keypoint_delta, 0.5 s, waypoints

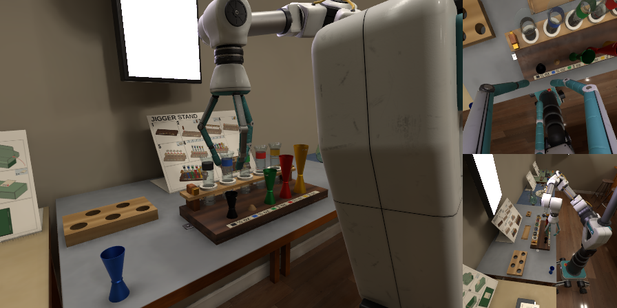R 0 130 530, 1 100 0, 98 -1 -18, 54, tips 0 -34 200, 29 16 199, -29 16 200. Base. Camera 308, -1 21 98, 100 3 0

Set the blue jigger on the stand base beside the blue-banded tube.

R347540357502499474494501522i499500500m500500500 B500500500
